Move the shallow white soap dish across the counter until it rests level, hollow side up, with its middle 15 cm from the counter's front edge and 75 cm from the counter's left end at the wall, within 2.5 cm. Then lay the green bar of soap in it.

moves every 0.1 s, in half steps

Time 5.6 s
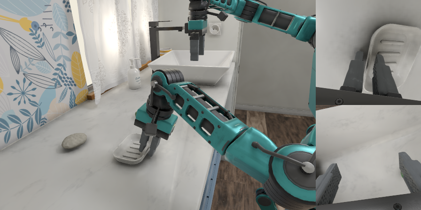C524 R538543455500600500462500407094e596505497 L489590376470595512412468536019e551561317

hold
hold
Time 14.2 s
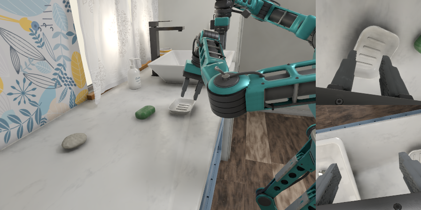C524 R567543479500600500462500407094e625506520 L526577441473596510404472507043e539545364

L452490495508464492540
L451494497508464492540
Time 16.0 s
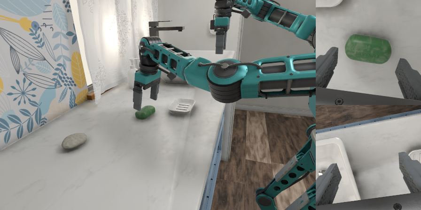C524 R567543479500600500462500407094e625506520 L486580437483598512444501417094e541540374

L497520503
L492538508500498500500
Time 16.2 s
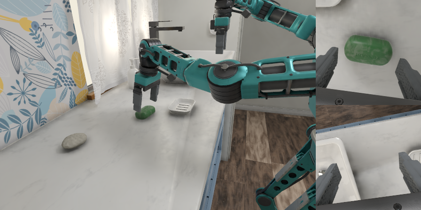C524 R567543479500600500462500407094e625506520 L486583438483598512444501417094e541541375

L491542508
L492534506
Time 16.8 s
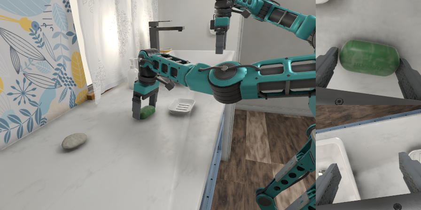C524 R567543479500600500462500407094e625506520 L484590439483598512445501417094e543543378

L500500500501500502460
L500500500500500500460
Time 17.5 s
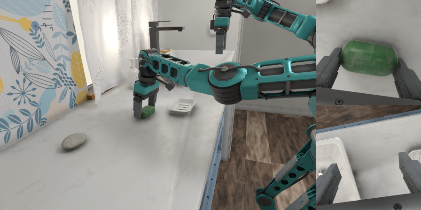C524 R567543479500600500462500407094e625506520 L484590439483598512445500416082e543543378

L500500500500500500490
hold
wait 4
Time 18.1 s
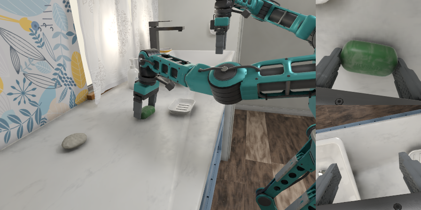C524 R567543479500600500462500407094e625506520 L484590439483598512445500416082e543543378

L500486500
L503470501500498500500
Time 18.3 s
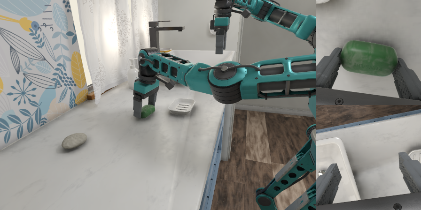C524 R566543479500600500462500407094e625506520 L484588439483598512445500416082e543543378

L514452503500494500500
L530442504500492500500e489484485
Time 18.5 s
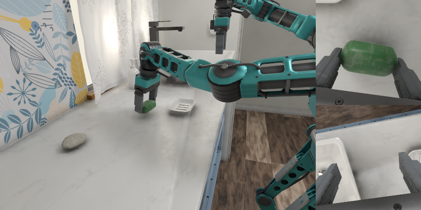C524 R567543479500600500462500407094e625506520 L486582439482598511448500415082e542541377

L557450510500490500500
L583472516500488500500
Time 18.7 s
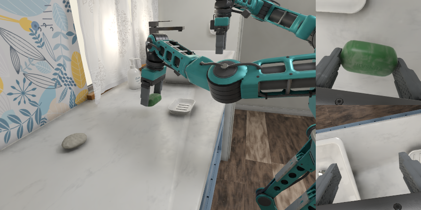C524 R567543479500600500462500407094e625507520 L494577441482598511451500413082e541541375

L596490520499488498500
L597500519499488498500
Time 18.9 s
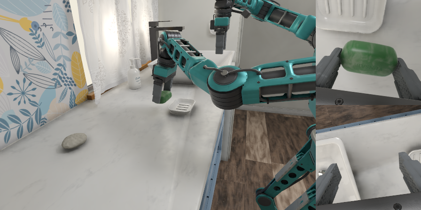C524 R567543479500600500462500407094e625507520 L504577443481598510455500411082e541544373

L593508519499488498500
L584516518499488498500
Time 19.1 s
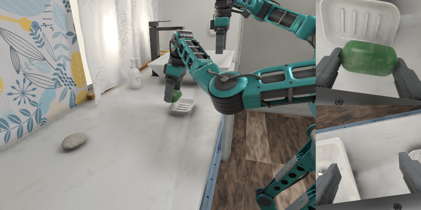C524 R567543479500600500462500407094e625507520 L514578445481598509459500409082e542548373

L560524513500492500500
L534526507500496500500
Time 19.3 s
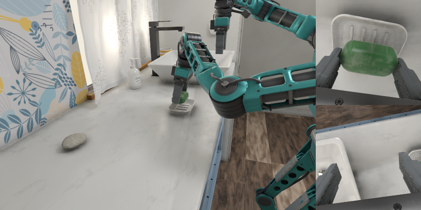C524 R567543479500600500462500407094e625507520 L520581447480598508462500408082e543551374

L514518503
hold
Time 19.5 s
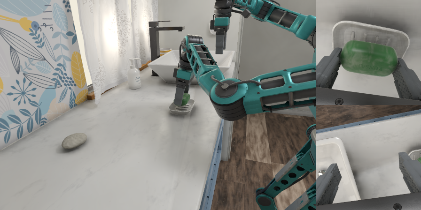C524 R567543479500600500462500407094e625507520 L521582447481598508462500407082e544552374

hold
hold
L501510502
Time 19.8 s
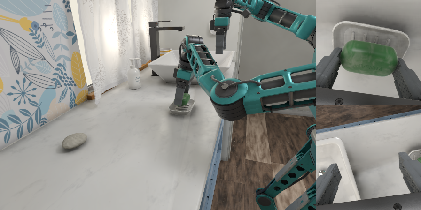C524 R567543479500600500462500407094e625507520 L521582447481598508462500407082e544552374

L501520502
L501522502e500504496
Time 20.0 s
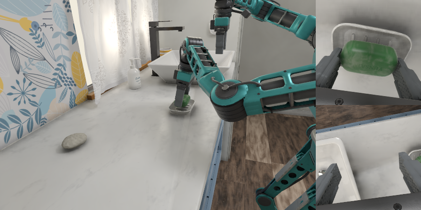C524 R567543479500600500462500407094e625507520 L521584447481598508462500407082e544553374

L500516500
L500510500
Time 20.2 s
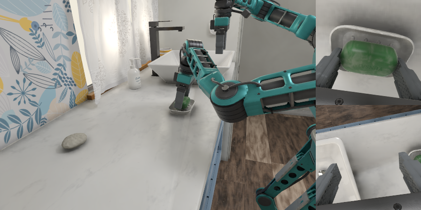C524 R567543479500600500462500407094e625506520 L521586447481598508462500407082e544553374

L500508500
hold
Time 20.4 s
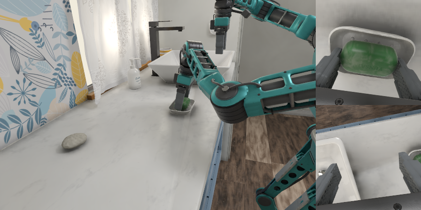C524 R567543479500600500462500407094e625506520 L521587447481598508462500407082e544554373

hold
hold
L500500500500500500510
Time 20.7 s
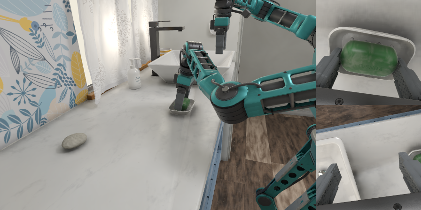C524 R567543479500600500462500407094e625506520 L521587447481598508462500407082e544554373

L500500500500500500506
hold
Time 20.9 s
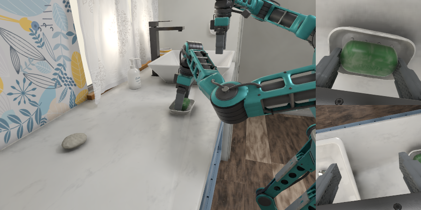C524 R567543479500600500462500407094e625506520 L521587447481598508462500407087e544554373

hold
L500494500
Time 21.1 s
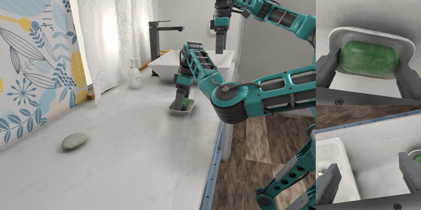C524 R567543479500600500462500407094e625506520 L521587447481598508462500407088e544554373

L500486500
L502472499
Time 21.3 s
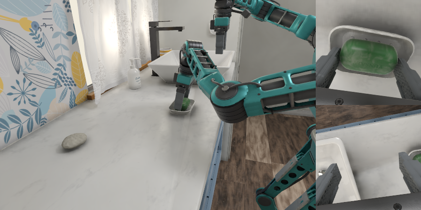C524 R567543479500600500462500407094e625506520 L521586447481598508462500407088e544553374

L502456499
L507442491e487464495
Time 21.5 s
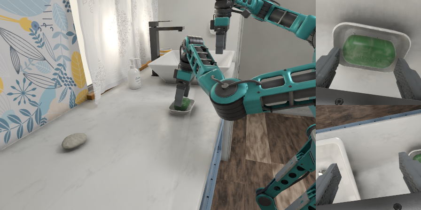C524 R567543479500600500462500407094e625506520 L521581447481598508462500407088e544551374

L521432478e477446477
R500500500 L532434462500500500506e472438460
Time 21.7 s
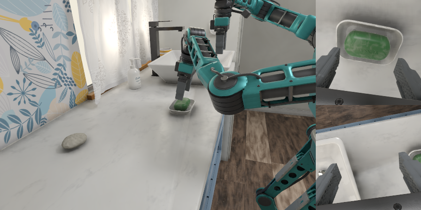C524 R567543479500600500462500407094e625506520 L522576446481598508462500407088e541546372

L542448451e473440448
L543462449e480448448
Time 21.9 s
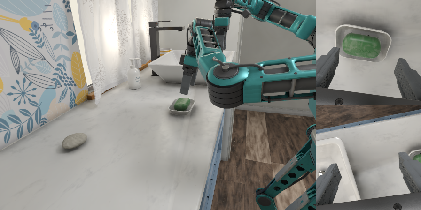C524 R567543479500600500462500407094e625507520 L526569441480598508462500408090e538539366

L537472456e486458454
L525484472e493472473
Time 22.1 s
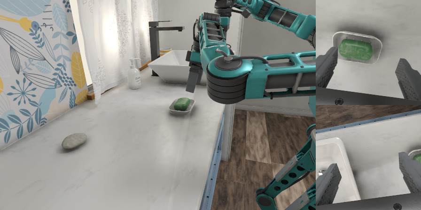C524 R567542479500600500462500407094e625506520 L532564435480598508462500408094e537534361

L512494488
hold
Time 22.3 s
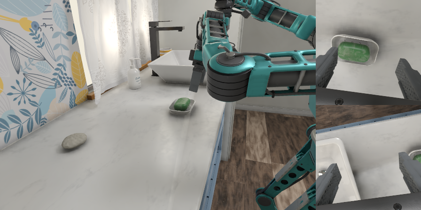C524 R567543479500600500462500407094e625507520 L534564433480598508462500407094e537533359

hold
hold
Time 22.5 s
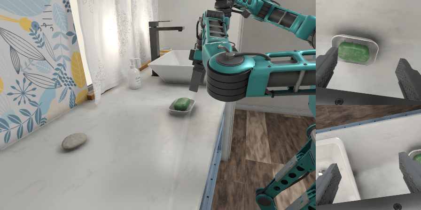C524 R567543479500600500462500407094e625507520 L534563433481598508462500407094e537533359

hold
hold
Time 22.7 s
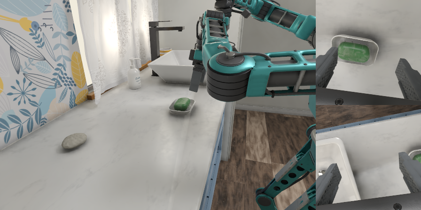C524 R567543479500600500462500407094e625507520 L534564433481598508462500407094e537533360

hold
hold
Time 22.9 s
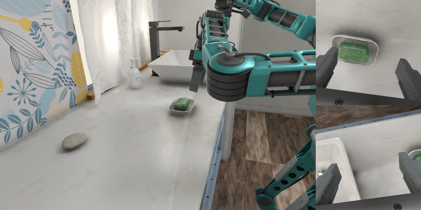C524 R567543479500600500462500407094e625507520 L534564433481598508462500407094e537533360

hold
hold
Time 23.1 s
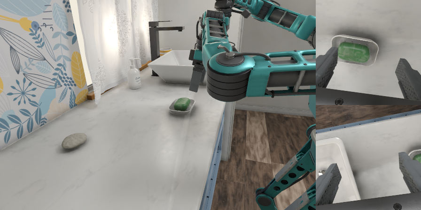C524 R567543479500600500462500407094e625507520 L534564433481598508462500407094e537533360

done
